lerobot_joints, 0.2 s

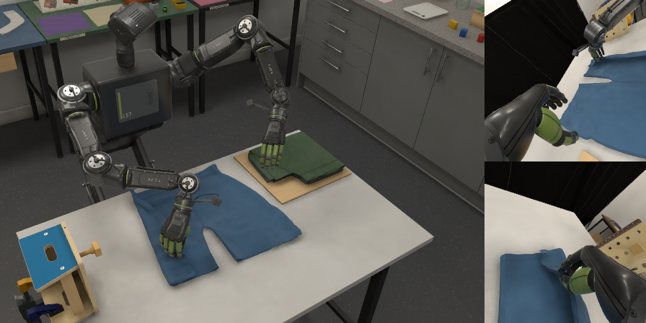R joints 75 10 -80 62 31 -99 100, 637 -125 47, 7 -9 -99, 61 -78 11, 0, tips 17 46 122, 24 58 126, 4 54 124, -12 52 122, -28 54 110. L joints -34 140 8 96 21 28 93, 540 272 195, 17 -17 -97, -69 69 -24, 62, tips 15 -8 125, 21 -85 125, 4 -85 125, -13 -86 121, -28 -88 109. Torso joints 318. Base. Camera 1663 -645 1315, -64 46 -62, 56 83 5
{"right_j1.pos": 75.0, "right_j2.pos": 9.6, "right_j3.pos": -79.7, "right_j4.pos": 61.9, "right_j5.pos": 30.6, "right_j6.pos": -98.6, "right_j7.pos": 99.9, "right_grip.pos": 0, "right_thumb_x.pos": 16.5, "right_thumb_y.pos": 46.2, "right_thumb_z.pos": 121.5, "right_index_x.pos": 23.7, "right_index_y.pos": 57.8, "right_index_z.pos": 125.5, "right_middle_x.pos": 4.1, "right_middle_y.pos": 53.9, "right_middle_z.pos": 124.0, "right_ring_x.pos": -12.4, "right_ring_y.pos": 52.1, "right_ring_z.pos": 122.0, "right_little_x.pos": -27.8, "right_little_y.pos": 53.5, "right_little_z.pos": 109.6, "left_j1.pos": -33.7, "left_j2.pos": 139.6, "left_j3.pos": 7.7, "left_j4.pos": 95.7, "left_j5.pos": 20.9, "left_j6.pos": 27.8, "left_j7.pos": 92.6, "left_grip.pos": 64, "left_thumb_x.pos": 14.7, "left_thumb_y.pos": -8.2, "left_thumb_z.pos": 124.7, "left_index_x.pos": 21.0, "left_index_y.pos": -85.0, "left_index_z.pos": 125.2, "left_middle_x.pos": 3.6, "left_middle_y.pos": -85.1, "left_middle_z.pos": 125.0, "left_ring_x.pos": -12.5, "left_ring_y.pos": -85.8, "left_ring_z.pos": 121.5, "left_little_x.pos": -28.1, "left_little_y.pos": -87.8, "left_little_z.pos": 109.5, "t1.pos": 318.4, "forward.pos": 0.0, "left.pos": 0.0, "turn_left.pos": 0.0}

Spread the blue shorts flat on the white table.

{"right_j1.pos": 76.0, "right_j2.pos": 11.7, "right_j3.pos": -78.3, "right_j4.pos": 63.8, "right_j5.pos": 31.6, "right_j6.pos": -99.5, "right_j7.pos": 98.4, "right_grip.pos": 0, "right_thumb_x.pos": 18.5, "right_thumb_y.pos": 67.7, "right_thumb_z.pos": 110.5, "right_index_x.pos": 20.4, "right_index_y.pos": 41.5, "right_index_z.pos": 118.7, "right_middle_x.pos": 4.5, "right_middle_y.pos": 48.5, "right_middle_z.pos": 121.6, "right_ring_x.pos": -12.4, "right_ring_y.pos": 51.4, "right_ring_z.pos": 122.0, "right_little_x.pos": -27.7, "right_little_y.pos": 53.9, "right_little_z.pos": 109.6, "left_j1.pos": -33.7, "left_j2.pos": 139.6, "left_j3.pos": 7.7, "left_j4.pos": 95.7, "left_j5.pos": 20.9, "left_j6.pos": 27.8, "left_j7.pos": 92.6, "left_grip.pos": 65, "left_thumb_x.pos": 14.8, "left_thumb_y.pos": -8.6, "left_thumb_z.pos": 124.7, "left_index_x.pos": 21.0, "left_index_y.pos": -84.8, "left_index_z.pos": 125.2, "left_middle_x.pos": 3.7, "left_middle_y.pos": -85.0, "left_middle_z.pos": 125.0, "left_ring_x.pos": -12.4, "left_ring_y.pos": -85.6, "left_ring_z.pos": 121.5, "left_little_x.pos": -27.8, "left_little_y.pos": -87.0, "left_little_z.pos": 109.5, "t1.pos": 318.4, "forward.pos": 0.0, "left.pos": 0.0, "turn_left.pos": 0.0}
